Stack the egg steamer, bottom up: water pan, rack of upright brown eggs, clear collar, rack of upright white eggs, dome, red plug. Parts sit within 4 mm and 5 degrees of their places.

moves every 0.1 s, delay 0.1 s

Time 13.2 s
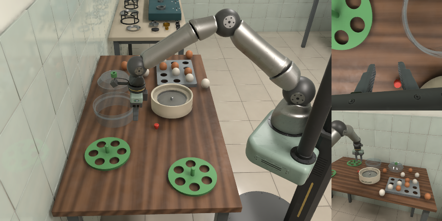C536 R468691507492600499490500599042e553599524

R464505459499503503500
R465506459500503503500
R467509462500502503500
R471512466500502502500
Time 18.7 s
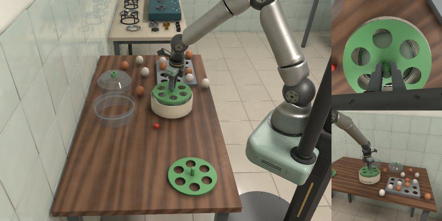C536 R507688555488599507549500587015e586577536

R500511500
R500513500
R500510500
R500508500
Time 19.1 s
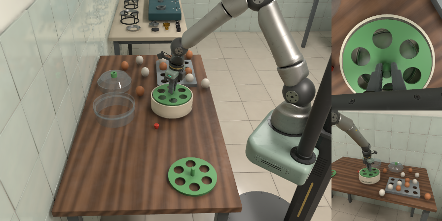C536 R507692555488599507549500587015e584578537

R500507500
R500504500
R500502500500500500517
hold
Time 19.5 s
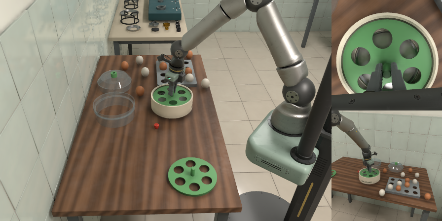C536 R507695555488599507549500587015e583579537

R500501500
hold
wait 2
R500494500
R500488500
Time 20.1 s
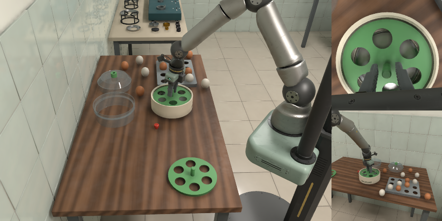C536 R507695555488599507549500587032e582579537

R500479500e510493499
R500473501
R500477501
R500486499
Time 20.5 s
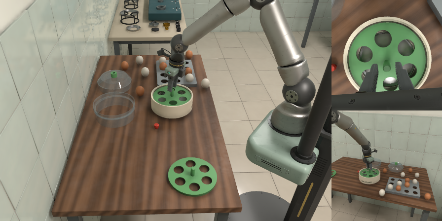C536 R507688555487599507549500587032e587576536

R499493500
hold
R500500500
hold
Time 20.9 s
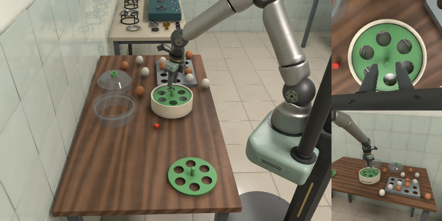C536 R507682555488599507549500587032e588575535

hold
hold
Re502504499
R500499500e504507497
Re505509496
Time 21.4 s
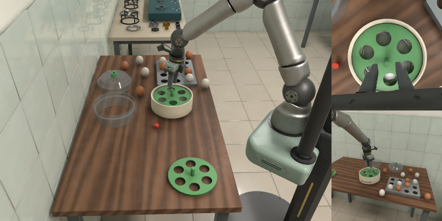C536 R507682555488599507549500587032e589576535

Re505510496
Re506512496
Re506514495
Re506515495
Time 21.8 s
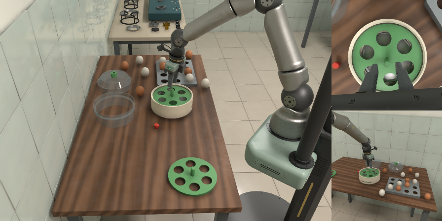C536 R507682555488599507549500587032e591580533

Re506515495
Re505516495
Re505516495
R500500500e505516495
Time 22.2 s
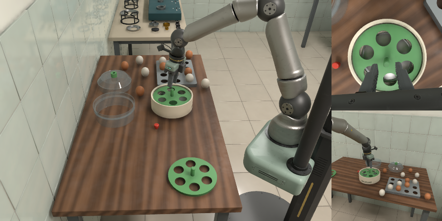C536 R507682555488599507549500587032e594587531

Re504515496
Re503512497
Re502510498
R500501500e501508499
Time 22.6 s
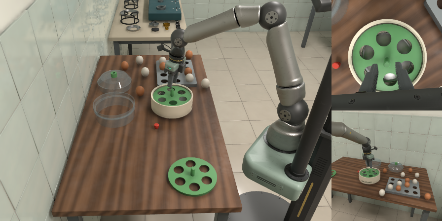C536 R507682555488599507549500587032e596593529

Re500505499
R500501500
hold
hold
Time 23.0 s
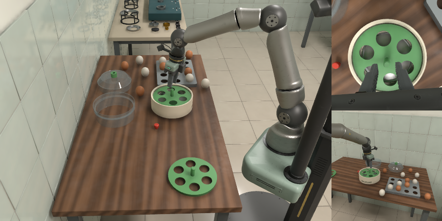C536 R507682555488599507549500587032e597595529

R500502507500500500530
R499503517
R497506531
R496507542501501501500
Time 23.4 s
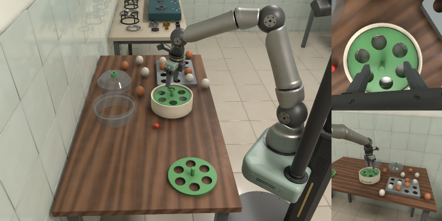C536 R506683560488599507549500587062e596596530

R495508550502501502500
R495508553502501503500
R495509553501501503500
R496509553502501503500
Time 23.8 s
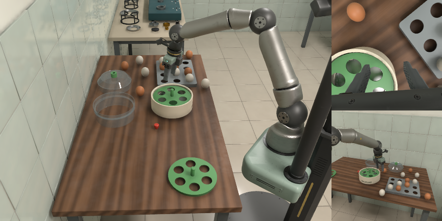C536 R503687582485598509551500586062e592602540

R496509553502501502500
R495509553502502502500
R495510553502502503500
R495509552502501503500
